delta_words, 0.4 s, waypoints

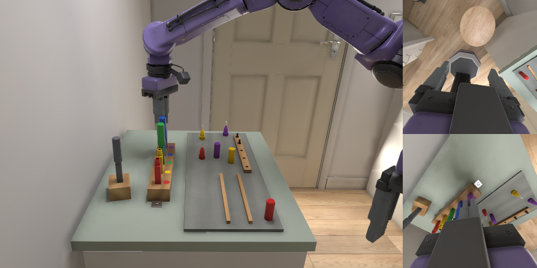R -102 304 791, 0 100 0, 52 0 85, 4. L 257 256 260, 0 100 0, -58 0 82, 94. Camera 421, 1 40 92, 100 -3 0

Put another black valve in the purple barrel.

R down 6 tipaway 0 close 4 L up 1 ccw 1
